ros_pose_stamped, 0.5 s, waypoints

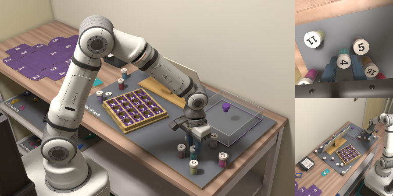R 404 -292 64, -1 0 -100, 16 99 0, 27. Base. Camera -397 -885 996, 57 58 -58, 68 -73 -5
pose: {position: {x: 0.4036, y: -0.2924, z: 0.0636}, orientation: {x: -0.080, y: -0.997, z: -0.002, w: 0.003}}
gripper: {position: 0.0274}
base: {forward: 0.0000, left: 0.0000, turn_left: 0.000}

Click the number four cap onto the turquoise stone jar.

pose: {position: {x: 0.4036, y: -0.2925, z: 0.0634}, orientation: {x: -0.084, y: -0.996, z: -0.002, w: 0.003}}
gripper: {position: 0.0429}
base: {forward: 0.0002, left: 0.0000, turn_left: 0.000}
